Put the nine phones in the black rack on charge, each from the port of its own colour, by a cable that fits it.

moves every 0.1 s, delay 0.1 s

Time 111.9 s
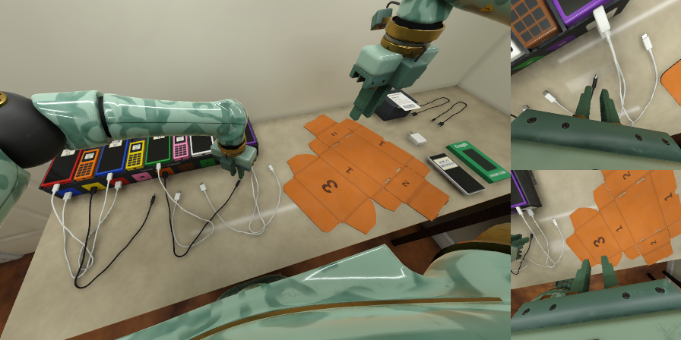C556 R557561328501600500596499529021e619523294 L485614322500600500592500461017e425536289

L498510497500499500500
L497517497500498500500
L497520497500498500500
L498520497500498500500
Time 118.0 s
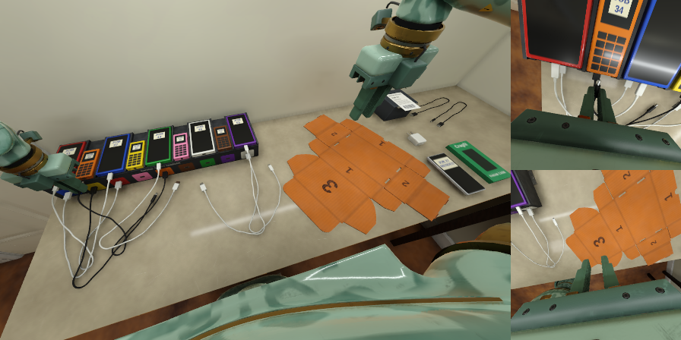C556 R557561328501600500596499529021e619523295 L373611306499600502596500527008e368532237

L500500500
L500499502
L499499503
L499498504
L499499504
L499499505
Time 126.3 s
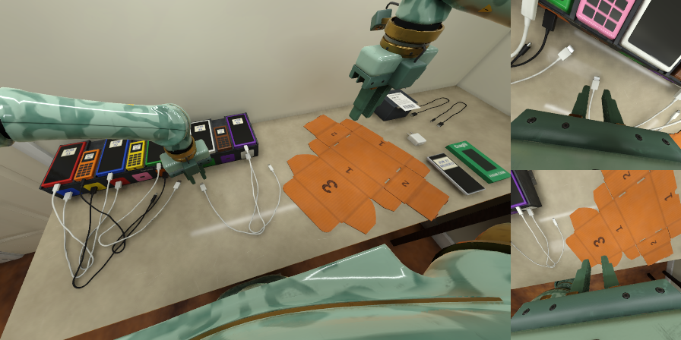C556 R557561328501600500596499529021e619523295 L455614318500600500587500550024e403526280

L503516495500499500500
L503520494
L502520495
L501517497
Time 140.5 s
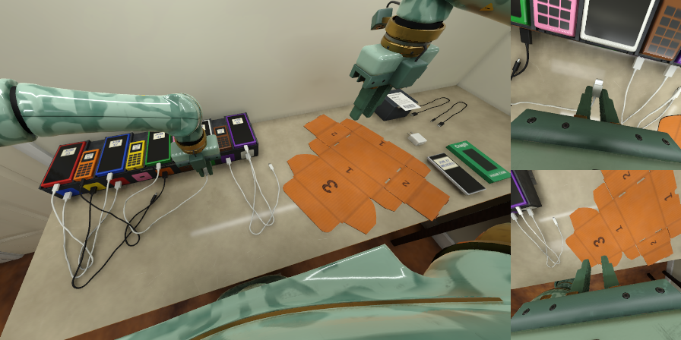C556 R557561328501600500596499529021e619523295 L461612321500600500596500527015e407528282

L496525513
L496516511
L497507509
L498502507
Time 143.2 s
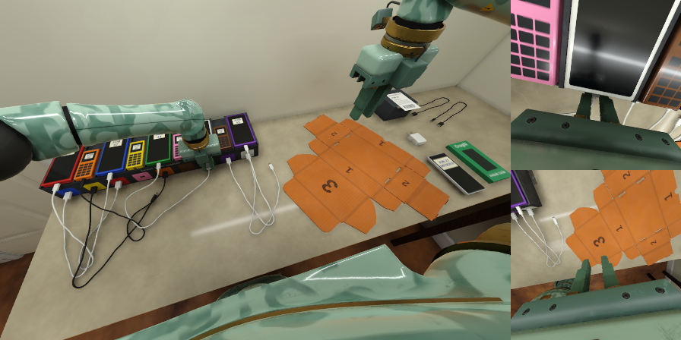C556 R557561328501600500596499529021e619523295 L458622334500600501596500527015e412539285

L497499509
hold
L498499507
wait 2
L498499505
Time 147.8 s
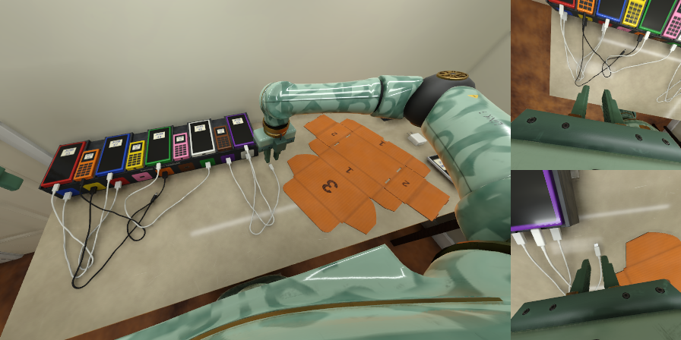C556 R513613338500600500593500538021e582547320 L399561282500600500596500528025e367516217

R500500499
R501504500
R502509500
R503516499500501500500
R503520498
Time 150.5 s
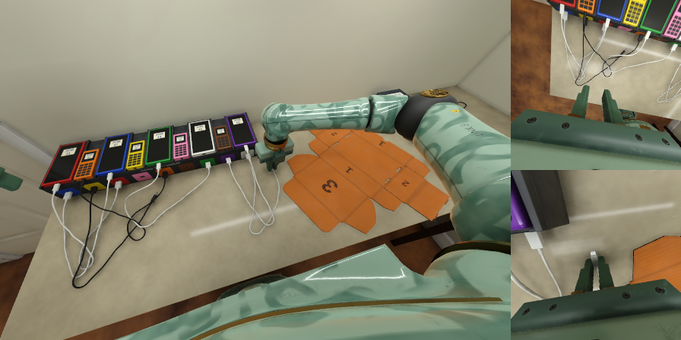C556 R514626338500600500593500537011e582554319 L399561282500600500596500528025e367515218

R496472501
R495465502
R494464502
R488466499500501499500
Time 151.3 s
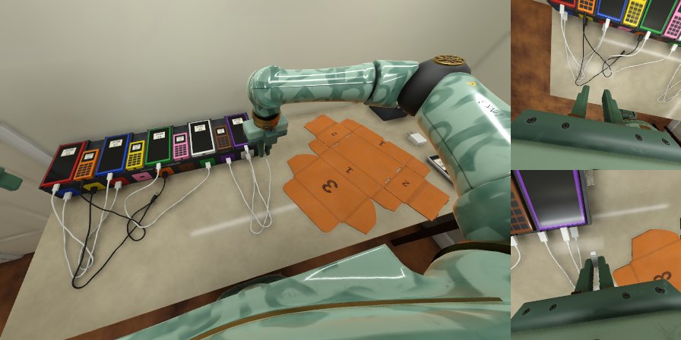C556 R504604336500600500594499535011e575541323 L399561281500600500596500528025e367515218

R446493479500503500500
R445497478500503501500
R445499477500503501500
R449502481501503501500
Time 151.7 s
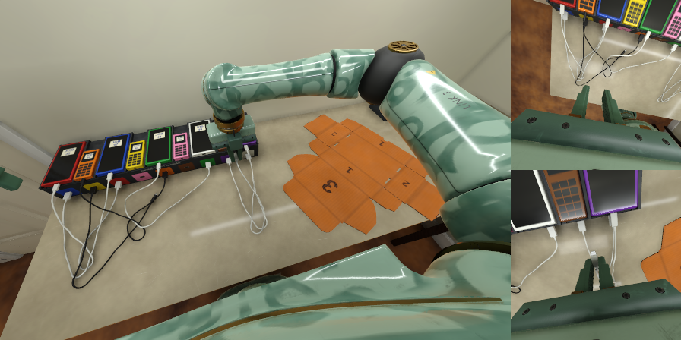C556 R482601328501600500595499531011e554537324 L399561281500600500596500528025e367515218

R456507489501502501500
R467514500501501501500
R480520510502501501500
R489519515
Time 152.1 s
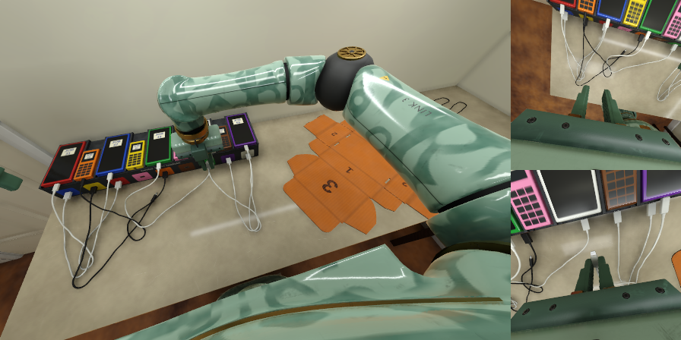C556 R464604323501600500596499528011e535539321 L399561282500600500596500528025e367515218

R495514514
R498508511
R499504508
R499501506
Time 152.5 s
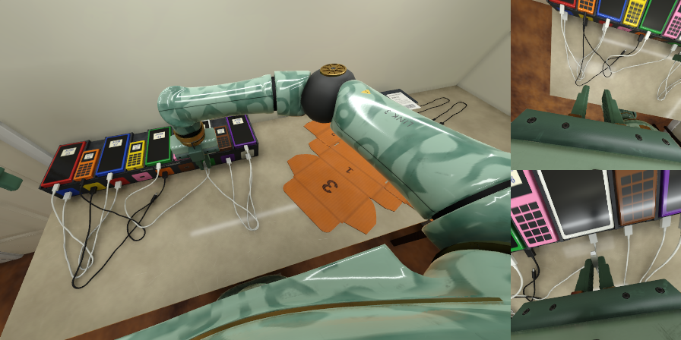C556 R460610328500600502596499528011e531544319 L399561281500600500596500528025e367515218

R499500505
R499499504
R499499503
R500499502
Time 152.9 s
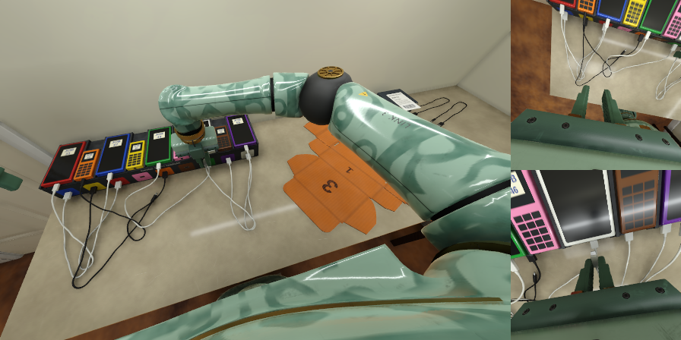C556 R460610330500600502596499528011e531544319 L399561281500600500596500528025e367515218

hold
hold
hold
R500499501
R499499503
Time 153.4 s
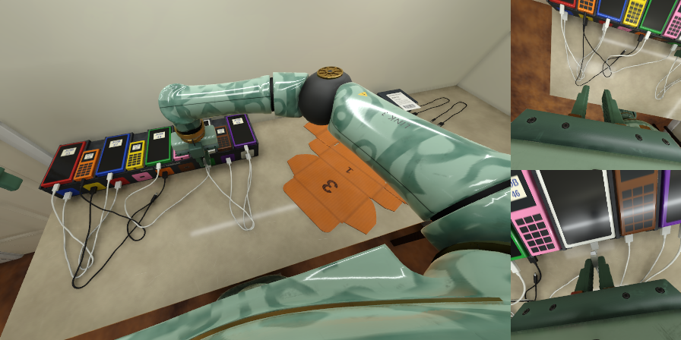C556 R460610331500600502596499528011e530544319 L399561281500600500596500528025e367515218

R499499504
R499499505
R498499506
R498499506
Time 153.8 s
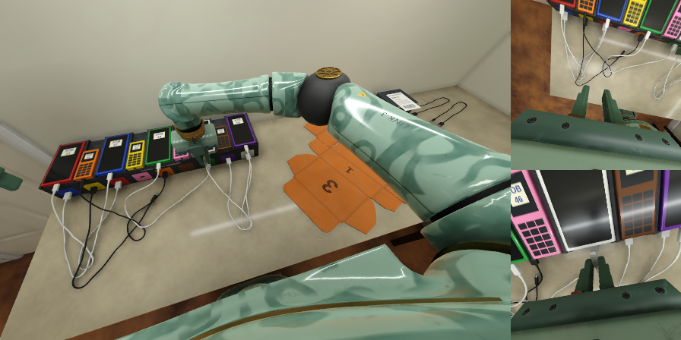C556 R459610333500600502596499528011e530544319 L399561281500600500596500528025e367515218

R498499506
R499500506
R499500506
R499499505501500501500
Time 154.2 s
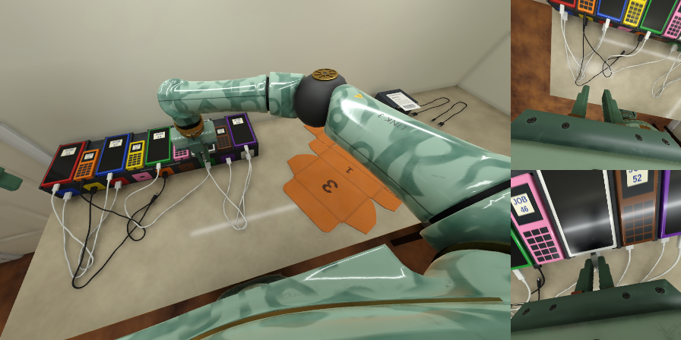C556 R458610335500600501596499528011e528545318 L399561281500600500596500528025e367515218

hold
R499499504
hold
hold
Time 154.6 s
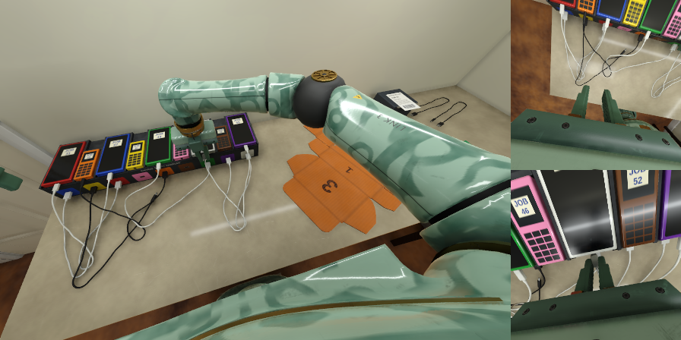C556 R458610336500600501596500528011e528545318 L399561282500600500596500528025e367515218

R499499504
R499499505
R499499505
R499499505
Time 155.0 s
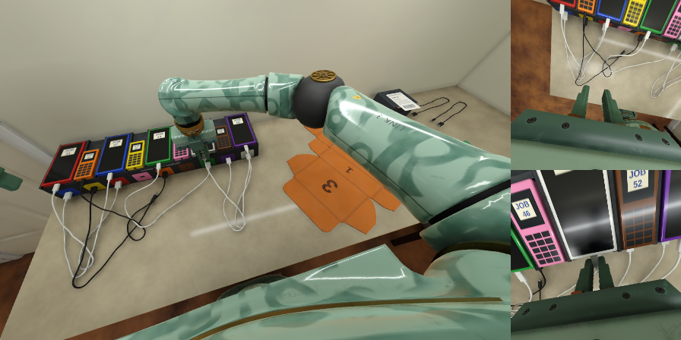C556 R458610337500600501596500528011e527545318 L399561282500600500596500528025e367515218

hold
hold
hold
R499499506
hold
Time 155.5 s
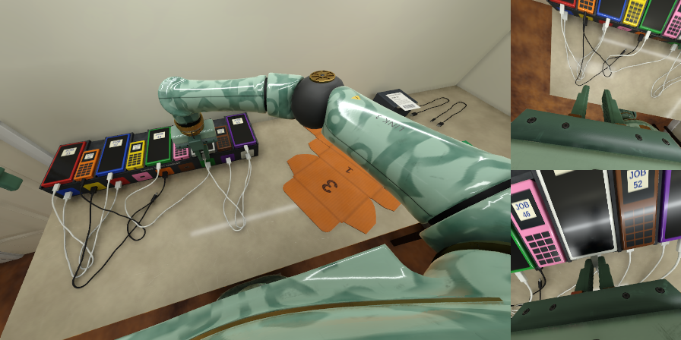C556 R458610337500600501596500528011e527545318 L399561282500600500596500528025e367515218

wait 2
R499499504
R500499503
R500499501
R501499499
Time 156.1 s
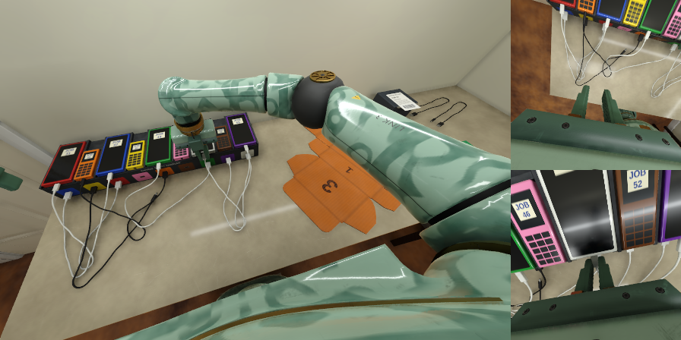C556 R458610337500600501596500528011e527545318 L399561282500600500596500528025e367515218

hold
hold
R500499499
hold
hold
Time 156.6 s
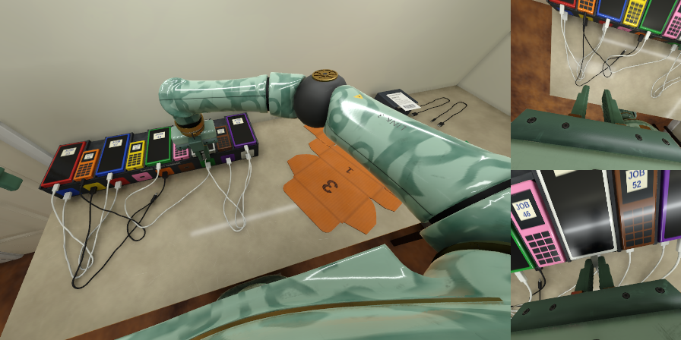C556 R458610336500600502596500528011e528545318 L399561281500600500596500528025e367515218

hold
R500499499500500500510
hold
hold
hold
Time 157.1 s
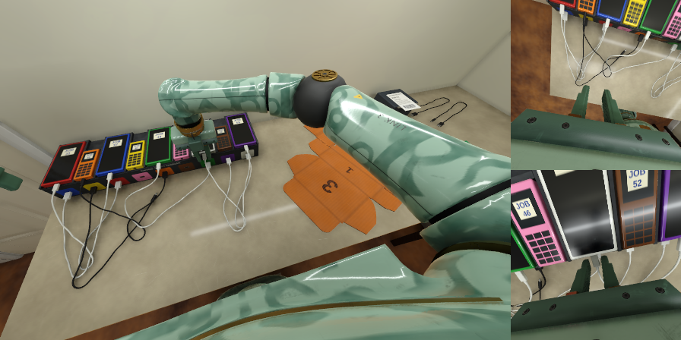C556 R458610336500600502596500528021e528545318 L399561281500600500596500528025e367515218

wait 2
R501495499500500500503
R501489498
R502480495
R506473492499498500500
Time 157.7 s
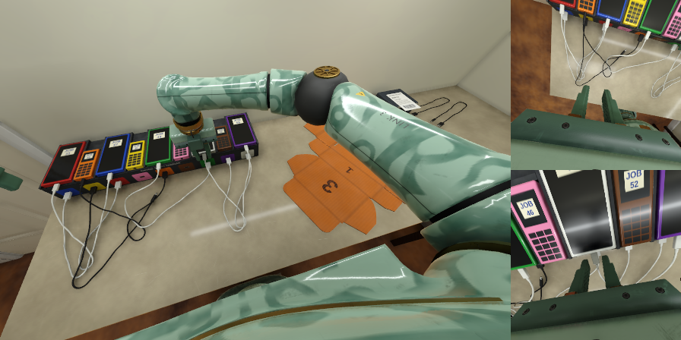C556 R458607336500600502596500528024e529544318 L399561281500600500596500528025e367515218

R516471493498494499500
R527474496498490499500
R541483503499483499500
R553491509499477499500
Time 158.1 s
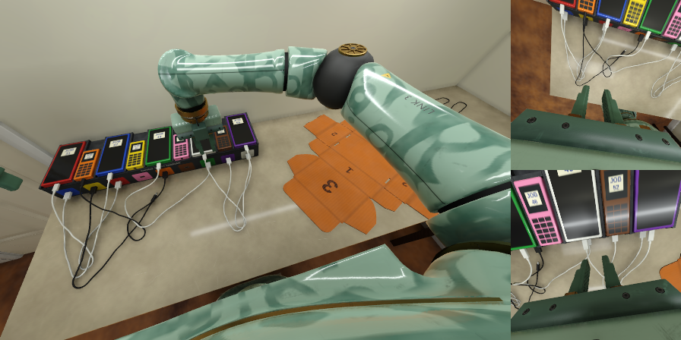C556 R466596334500600501593500538024e536537321 L399561281500600500596500528025e367515218

R558495513499475500500
R560496515499474500500e556510504
R561497515500473499500
R561497515500473499500
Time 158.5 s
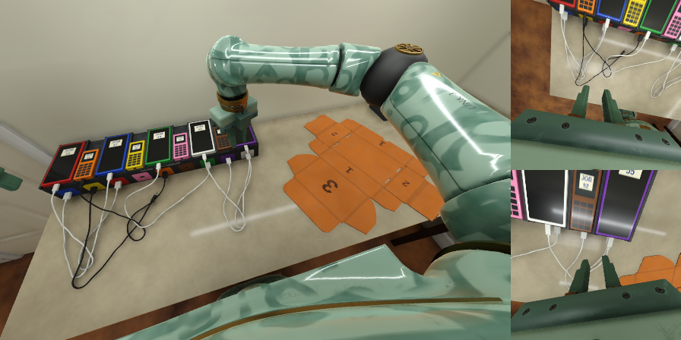C556 R490594339499600500573500568024e558538325 L399561281500600500596500528025e367515218

R560497515500473499500
R560497515500473499500
R560497515500473499500
R561496516499473499500
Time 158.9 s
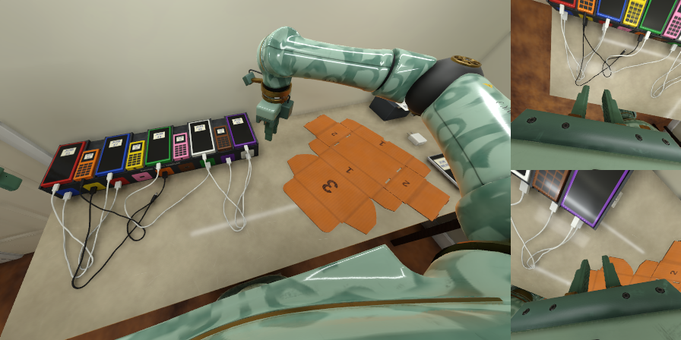C556 R514592346500600501542499591024e580541321 L399561281500600500596500528025e367515217

R560497515499474499500
R560497515500474500500
R560497515500473500500
R560496515500473499500
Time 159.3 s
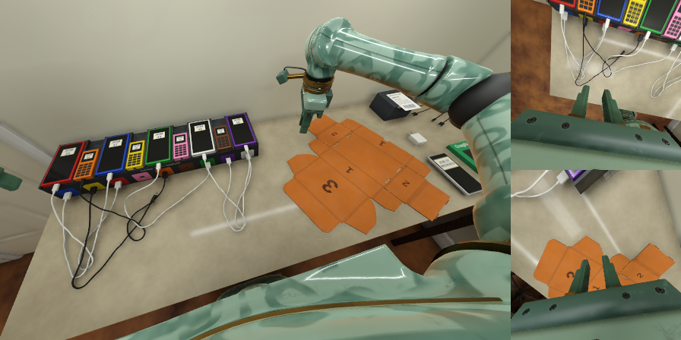C556 R539591352499600500505500600024e598543313 L399561281500600500596500528025e367515217

R559496515501474499500
R558496515501474499500
R559496516500473500500
R559496516500473500500
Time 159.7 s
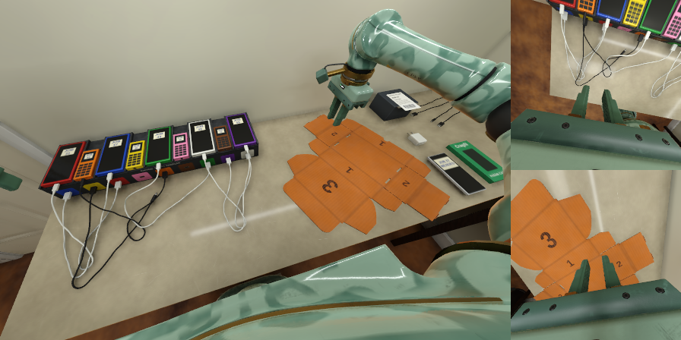C556 R564590359500600500468500595024e610544305 L399561281500600500596500528025e367515218

R557497515500474499500
R552497513501477499500
R540497510501482500500
R526498507501488500500
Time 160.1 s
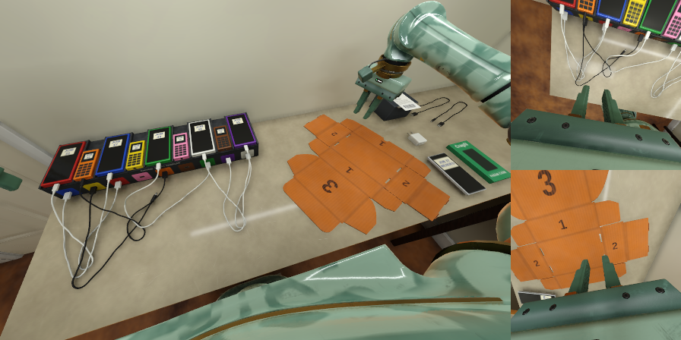C556 R587588365499600500437499578024e616544299 L399561281500600500596500528025e367515217

R512499503500494499500
R503499501500498499500
hold
hold
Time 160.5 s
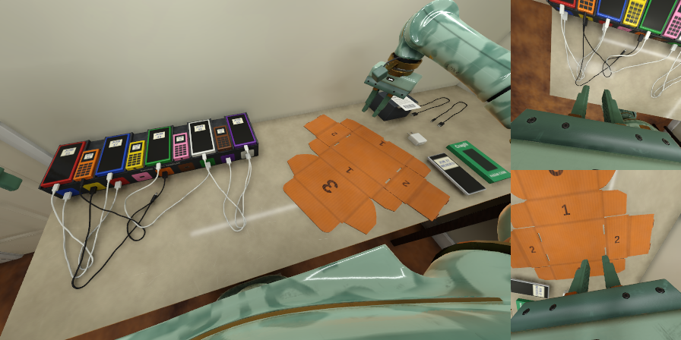C556 R592588366500600500431500573024e616544298 L399561281500600500596500528025e367515217

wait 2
B500498499
B500492497
B501484495
B502476492
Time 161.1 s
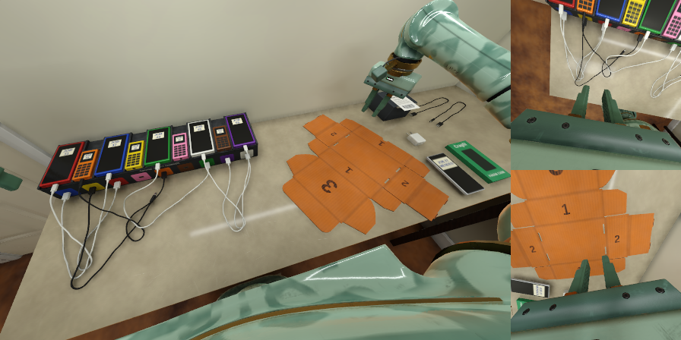C556 R592588366500600500431500573024e617544299 L399561281500600500596500528025e368515218

R502501500 B502468489
B502460487
B502453485
B502448483
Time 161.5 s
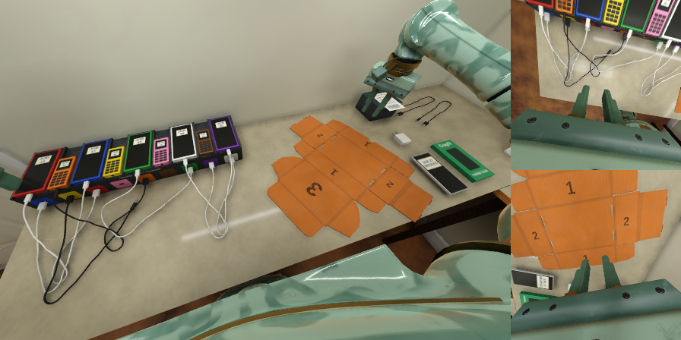C556 R592588366500600500431500573024e617544299 L399561281500600500596500528025e368515218

B502444481
B502440480
B502437479
B502436478
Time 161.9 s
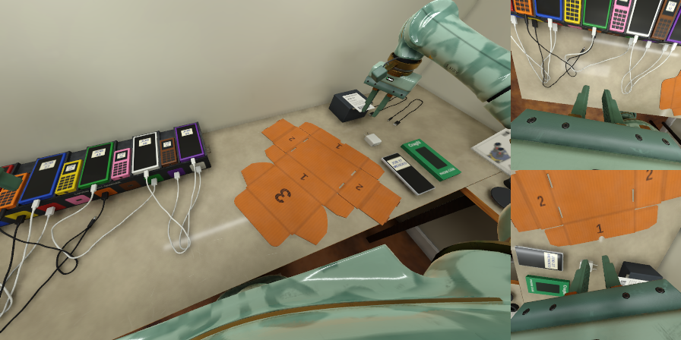C556 R592588366500600500431500573024e617544299 L399561281500600500596500528025e368515218

B502436478
B503437479
B503439480
B502442481
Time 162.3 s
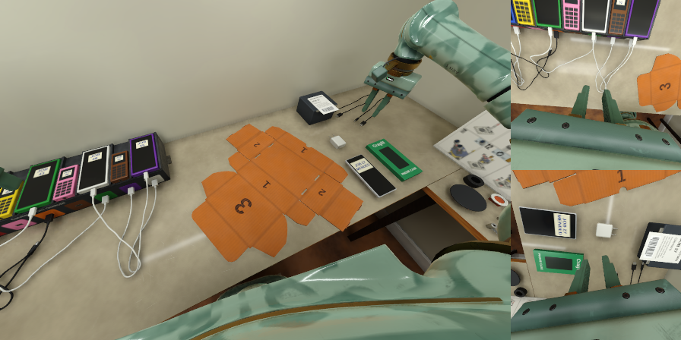C556 R592588366500600500431500573024e616544298 L399561281500600500596500528025e367515218

B502447483
B502453484
B502460486
B501467489
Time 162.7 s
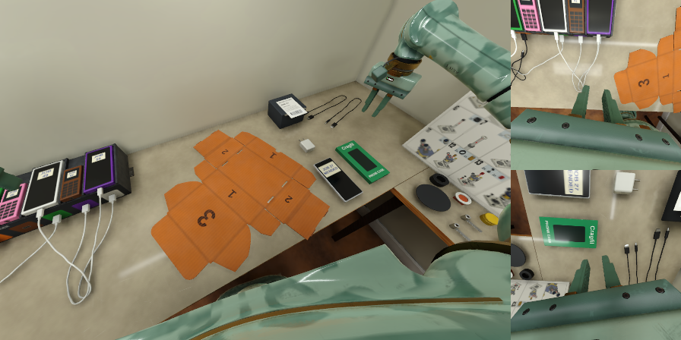C556 R591588366500600500431500573024e616544298 L398561281500600500596500528025e367515218

B501475492
B501483494
B501492497
hold
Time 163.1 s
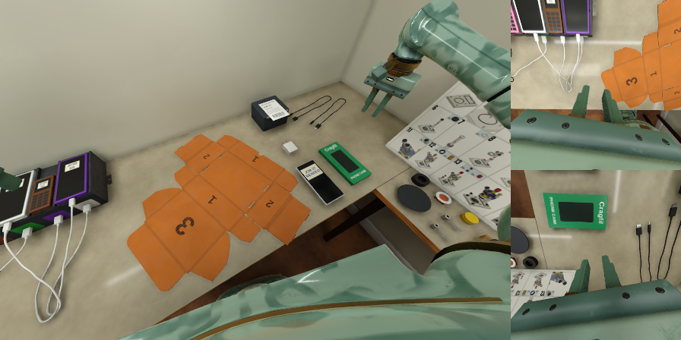C556 R591588366499600500431500573024e616544298 L398561281500600500596500528025e367515218

hold
hold
hold
R501500500
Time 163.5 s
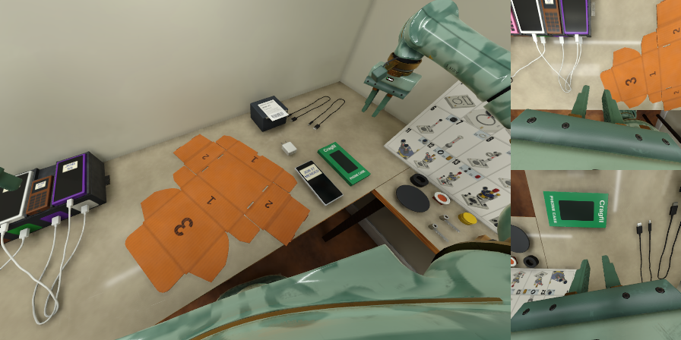C556 R592588366500600500431500573024e617544299 L399561281500600500596500528025e367515218

hold
hold
hold
R500504500
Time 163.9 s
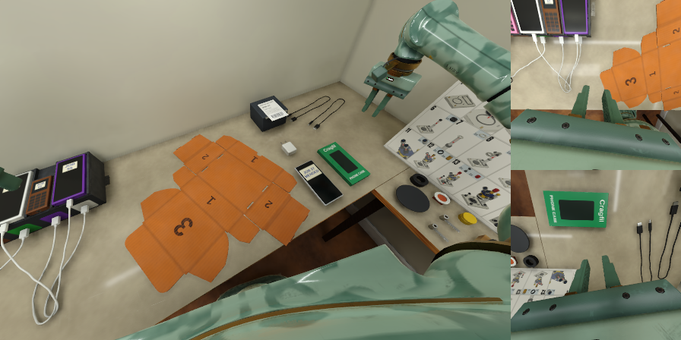C556 R592588366500600500431500573024e616544299 L399561281500600500596500528025e367515218

R499510500
R497519501
R496526502
R496532503
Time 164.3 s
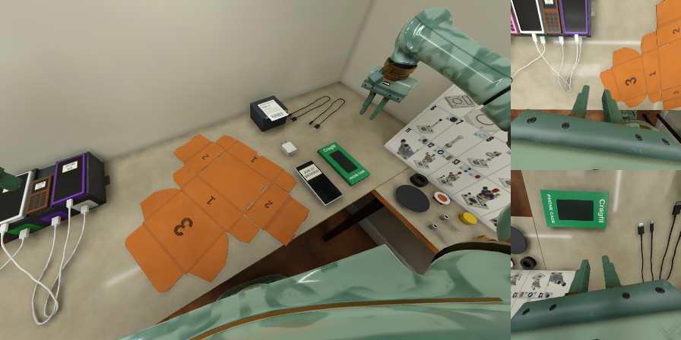C556 R591592366500600500431500573024e616546299 L399561281500600500596500528025e367515218

R496534503500499500500
R496533503
R496529503
R497522502
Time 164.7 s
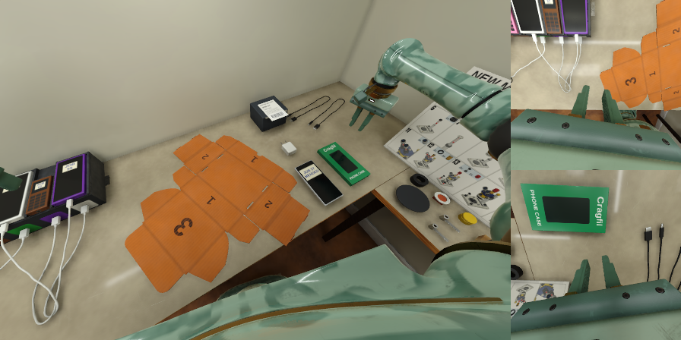C556 R589606368500600499431500572024e614551300 L399561281500600500596500528025e367515218

R498514501
hold
R500501500
hold
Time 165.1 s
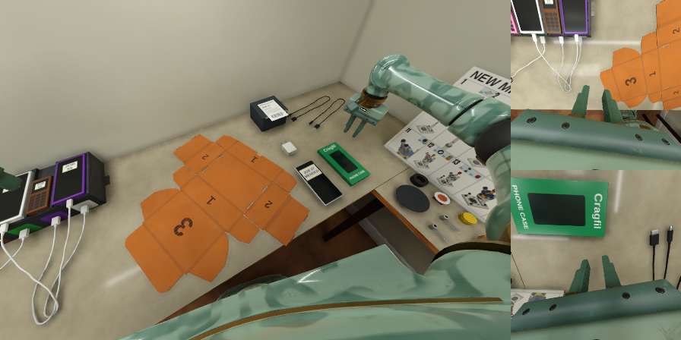C556 R588613368500600500431500572024e612554300 L399561281500600500596500528025e367515218

hold
R495499504
R489499509
R481500517
R474500524500499500500
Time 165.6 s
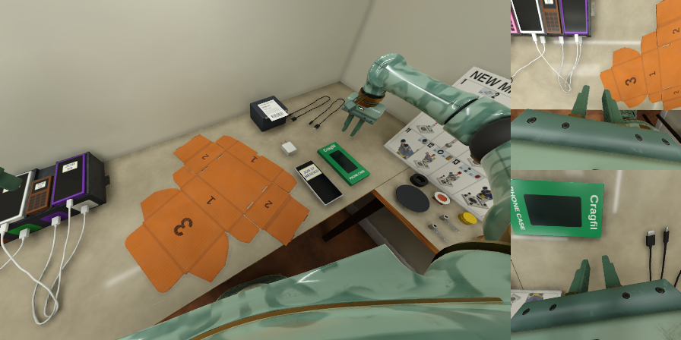C556 R586613370500600500431500572024e610555302 L399561281500600500596500528025e367515218

R469499528
R467498530
R468499530501499500500
R470499528
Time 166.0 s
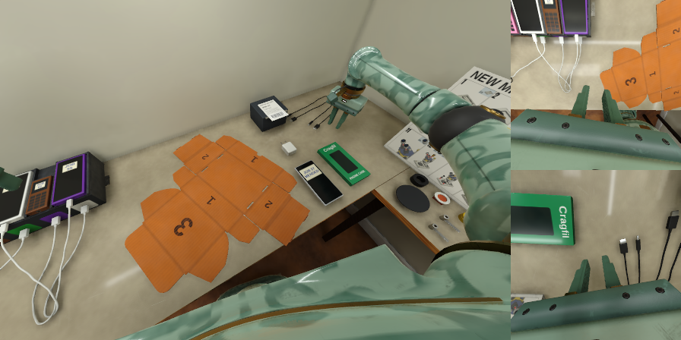C556 R574613381499600499430500571024e596556312 L399561281500600500596500528025e367515218

R478499520
R485499513
R494499507
hold
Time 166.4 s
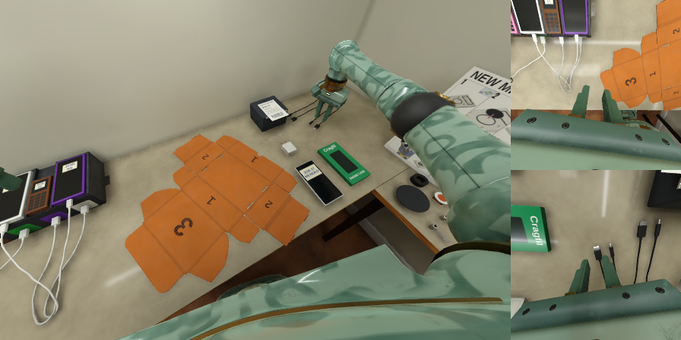C556 R565613390499600499429500571024e580555319 L399561281500600500596500528025e367515218

hold
R500500499
R500500499
hold
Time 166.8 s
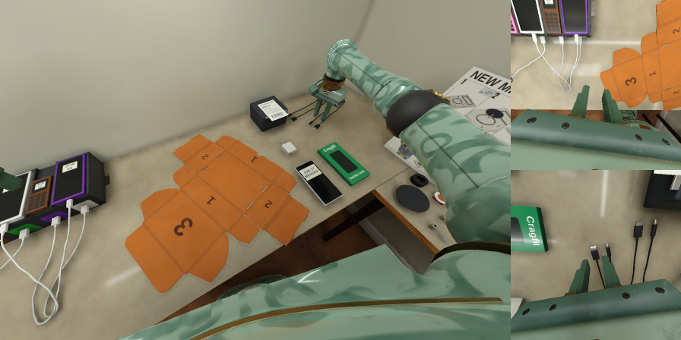C556 R564613391500600500429500571024e579554320 L399561281500600500596500528025e367515218

R502504501
R503509502
R505516503500499500500
R506520503
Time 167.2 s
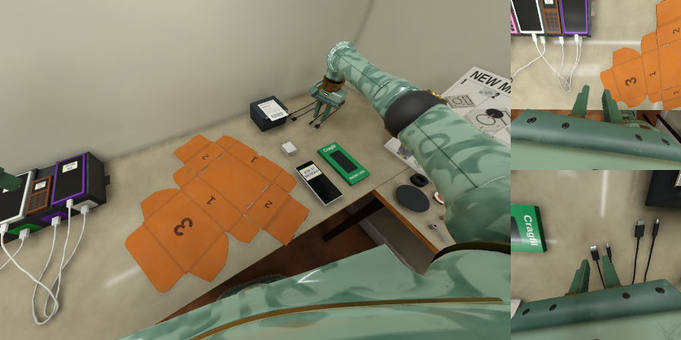C556 R565615391499600500429500571024e577555320 L399561281500600500596500528025e367515218

R505520503
R503517502
R502511501
R501507500
